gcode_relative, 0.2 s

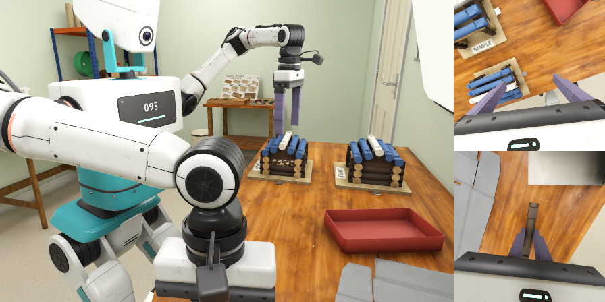R 571 -331 41, 1 1 -100, -91 -41 -1, 23. L 426 291 213, 0 0 -100, 0 -100 0, 128. Base. Camera 726 -556 404, -50 81 -29, 85 52 -2

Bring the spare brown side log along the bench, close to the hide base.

T1 G91 G1 X-5.1 Y-1.1 Z18.1 A0.0 B0.3 C7.5 S17.0
